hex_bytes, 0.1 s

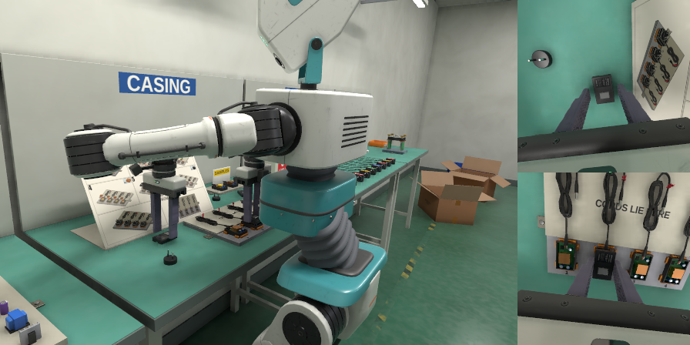R -3 380 1000, 0 100 0, 58 0 82, 38. L -253 397 892, 0 100 0, -84 0 55, 56. Base. Camera 1227, 1 23 97, 100 -5 0

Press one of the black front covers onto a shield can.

7FC800822800800800C7D8058008348008008008F2800800800
